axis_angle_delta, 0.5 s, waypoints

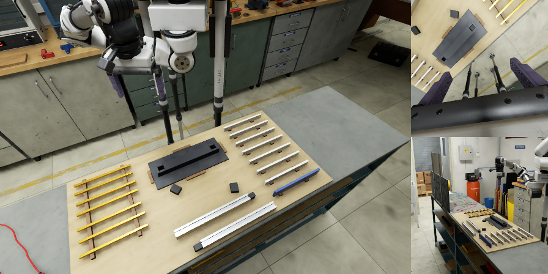R 552 -66 340, 0 0 -100, 0 -100 0, 110. Base. Camera 1017 158 695, -65 -6 -75, -7 100 -2

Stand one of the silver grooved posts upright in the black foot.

position: 3.3 3.3 -3.8; rotation: 0.30 0.53 -0.80 11.4; gripper: 7.0
base: 0.0 0.0 0.0
